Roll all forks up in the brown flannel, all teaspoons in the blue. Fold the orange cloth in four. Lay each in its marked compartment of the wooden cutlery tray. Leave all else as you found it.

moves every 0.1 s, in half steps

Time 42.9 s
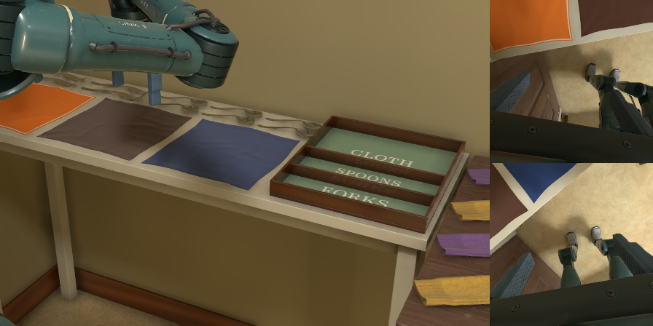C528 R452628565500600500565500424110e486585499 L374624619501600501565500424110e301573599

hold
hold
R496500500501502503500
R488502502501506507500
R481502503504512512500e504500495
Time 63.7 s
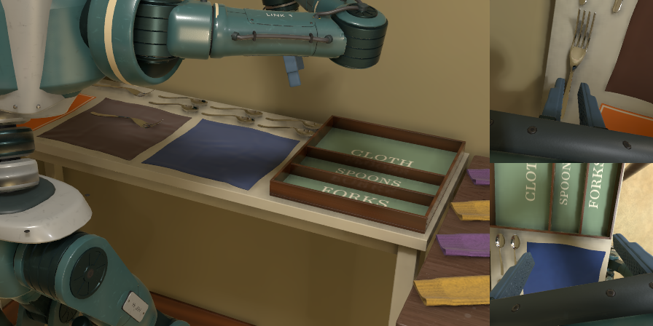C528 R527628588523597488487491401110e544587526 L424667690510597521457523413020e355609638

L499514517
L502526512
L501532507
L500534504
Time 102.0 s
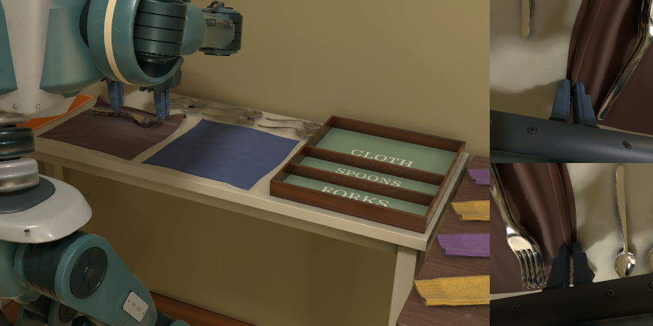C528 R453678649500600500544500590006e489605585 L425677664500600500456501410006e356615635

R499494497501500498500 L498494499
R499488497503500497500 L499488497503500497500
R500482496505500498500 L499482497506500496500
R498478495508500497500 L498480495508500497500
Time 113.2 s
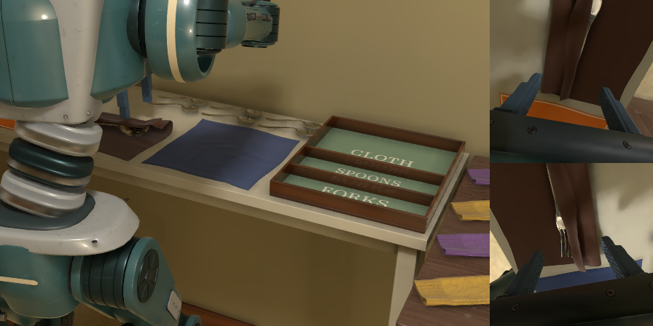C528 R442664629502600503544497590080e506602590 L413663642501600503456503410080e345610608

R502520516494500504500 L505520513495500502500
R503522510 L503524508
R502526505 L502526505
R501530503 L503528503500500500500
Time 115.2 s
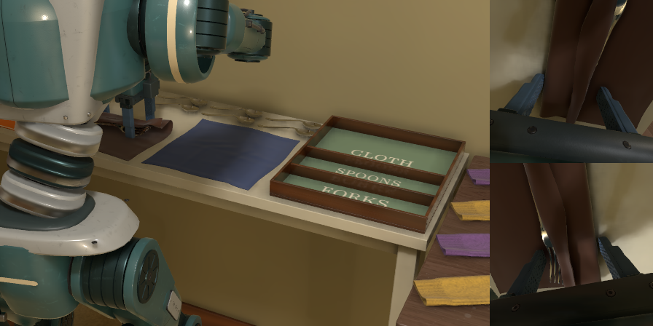C528 R442677632500600500544500590071e503609589 L415677645500600500456500410071e350614608

R501500503 L501500503
R502500505500500500497 L502500505500500500497
R501500507 L502500505
R501500507500500500497 L502500505500500500497
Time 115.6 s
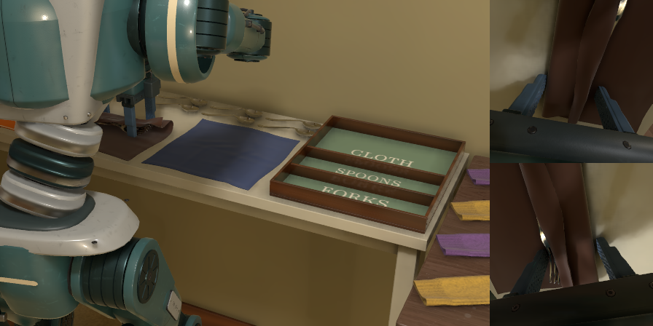C528 R443677633500600500544500590065e503609589 L415677646500600500456500410065e350614608

R502500505 L503500508
R504500506500500500497e501492503 L503500508500500500497
R504500506 L504500506
R503500508500500500497 L504500506500500500497
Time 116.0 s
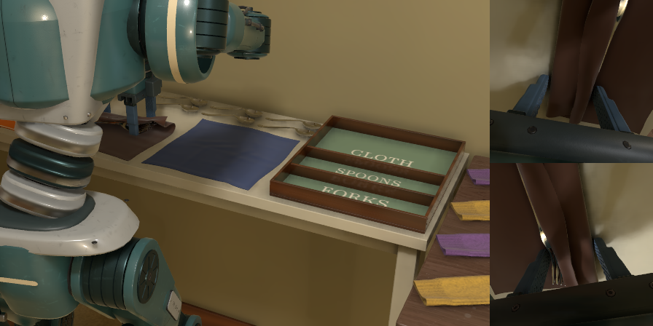C528 R443677634500600500544500590062e502608589 L416677647500600500456500410062e352614608

R504500506 L502500505
R503500503500500500497 L501500503500500500497
hold
R500500500500500500497 L500500500500500500497
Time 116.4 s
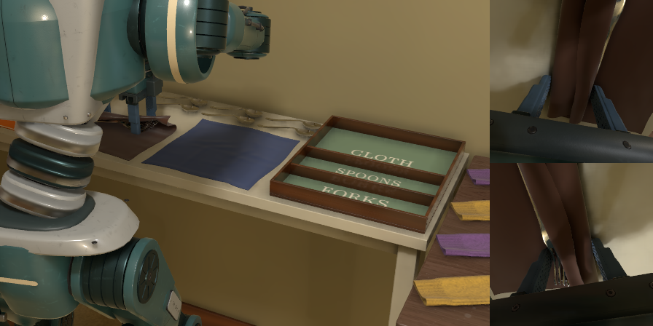C528 R444677635500600500544500590053e502608590 L416677648500600500456500410053e352614609

hold
R501500503500500500497 L501500503500500500497
hold
R500500500500500500497 L500500500500500500497
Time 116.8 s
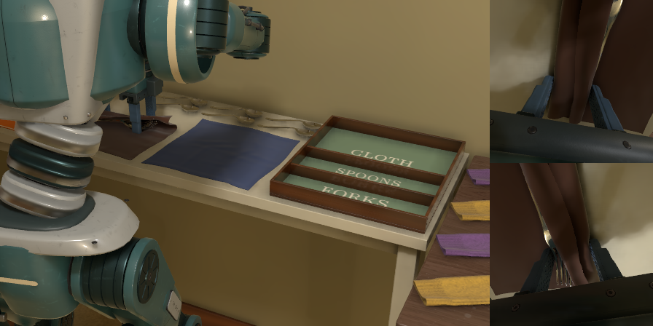C528 R444677635500600500544500590047e502608590 L416677648500600500456500410047e353614609

R500500500 L500500500
R500500500500500500497 L500500500500500500497
hold
R500500500500500500497 L500500500500500500497
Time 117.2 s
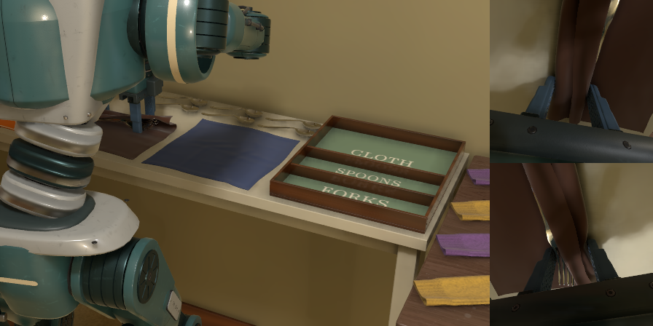C528 R444677635500600500544500590041e502608590 L416677648500600500456500410041e353614609

hold
R500500500500500500497 L500500500500500500497
hold
R500500500500500500497 L500500500500500500497
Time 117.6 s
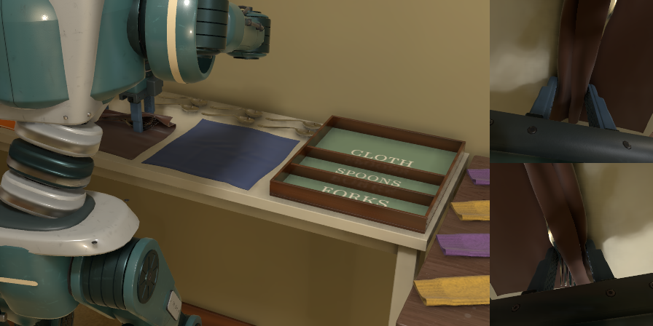C528 R444677635500600500544500590036e502608590 L416677648500600500456500410035e353614609

hold
L500500500500500500497
hold
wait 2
R500500500500500500497
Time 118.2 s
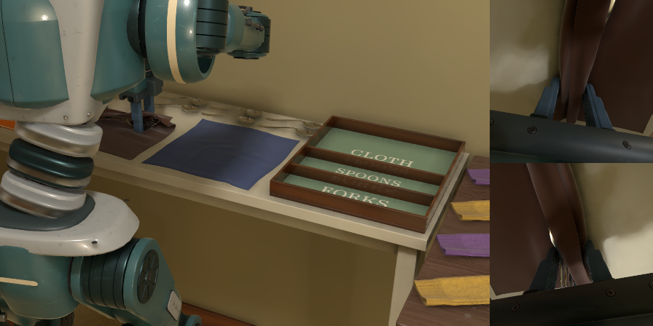C528 R444677635500600500544500590036e502608590 L416677648500600500456500410032e353614609

R500500500500500500496
R500500500500500500509
hold
hold
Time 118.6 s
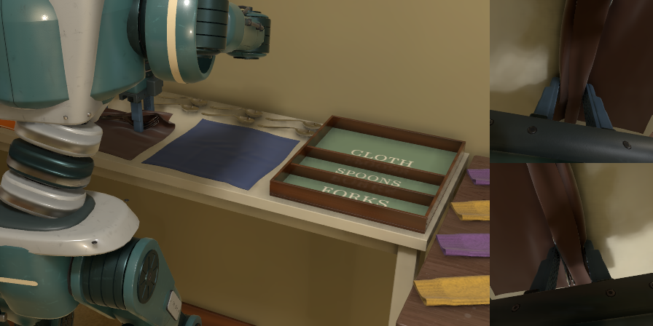C528 R444677635500600500544500590034e502608590 L416677648500600500456500410032e353614609

hold
hold
R500500500500500500496 L500500500500500500496
hold
R500500500500500500496 L500500500500500500496
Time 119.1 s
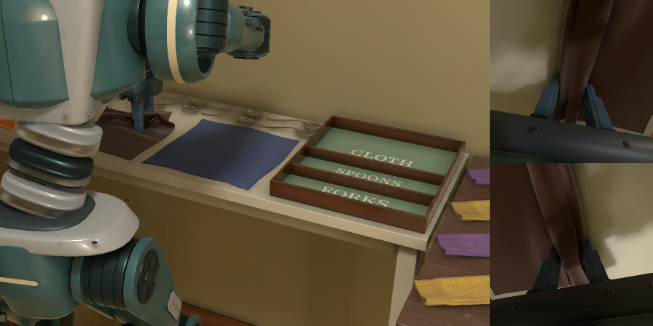C528 R444677635500600500544500590030e502608590 L416677648500600500456500410032e353614609

hold
R500500500500500500496
hold
R500500500500500500496 L500500500500500500496
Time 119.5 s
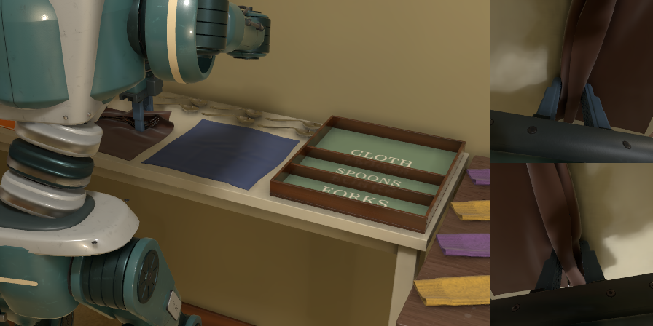C528 R444677635500600500544500590025e502608590 L416677648500600500456500410028e353614609

hold
R500500500500500500496 L500500500500500500496
hold
R500500500500500500505 L500502500500500500496
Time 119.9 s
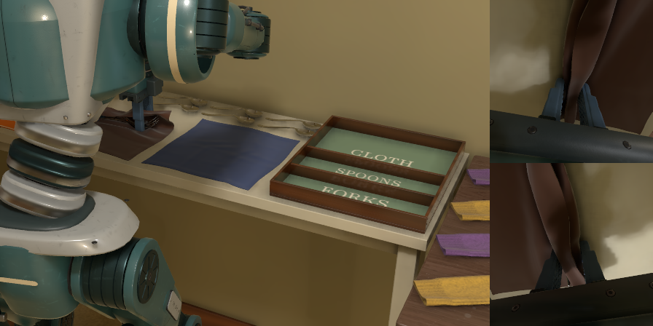C528 R444677635500600500544500590025e502608590 L416677648500600500456500410020e353614609

hold
L500502500500500500496
hold
L497502501500500500496
